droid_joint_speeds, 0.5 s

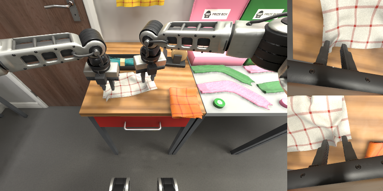R joints 87 13 -99 77 -98 75 51, 513 -18 861, 14 3 -99, 26 -97 0, 31. L joints 80 37 -91 99 -106 83 64, 468 147 855, 12 3 -99, 1 -100 -3, 26. Torso joints 385. Base. Head 0 52. Camera 115 0 1251, 62 0 -79, 0 -100 0

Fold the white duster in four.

[0.12, 0.18, 0.06, 0.11, 0.08, 0.11, -0.01, 0.72, 0.05, -0.12, 0.08, -0.27, 0.20, 0.11, -0.03, 0.77, 0.000, 0.000, 0.000, 0.000, 0.00, 0.00]
